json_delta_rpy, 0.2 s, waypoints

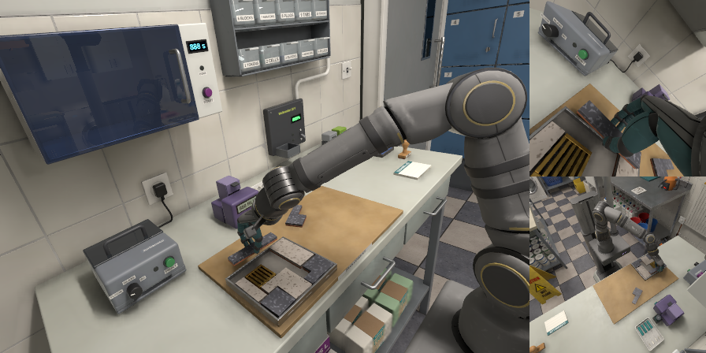R 510 170 74, 5 2 -100, 100 -8 5, 19, tips 13 23 104, 18 55 105, 3 55 105. Base. Camera 61 484 494, 69 -59 -41, -69 -72 -13

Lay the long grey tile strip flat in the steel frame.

{"arm": {"position": {"x": -9.2, "y": 15.3, "z": -16.4}, "rotation": {"roll": -1.2, "pitch": 5.7, "yaw": 4.4}, "grip": 0.06, "thumb": {"thumb_x": 1.0, "thumb_y": 12.1, "thumb_z": -3.1}, "index": {"index_x": -0.4, "index_y": -7.9, "index_z": -2.1}, "middle": {"middle_x": 0.1, "middle_y": -4.9, "middle_z": -1.7}}, "base": {"forward": -0.1, "left": 0.0, "turn_left": 0.0}}
